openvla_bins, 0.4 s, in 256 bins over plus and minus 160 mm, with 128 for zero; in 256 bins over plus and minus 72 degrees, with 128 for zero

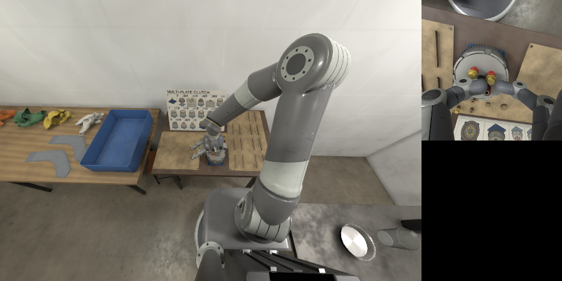R 13 69 860, 0 55 84, -99 10 -7, 13, tips 0 -19 158, 30 125 157, 0 17 161, -30 125 157. Camera 875, 0 -55 -84

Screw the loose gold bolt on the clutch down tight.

129 130 129 128 88 67 22 128 128 128 128 128 128 128 128 128 128 128 128
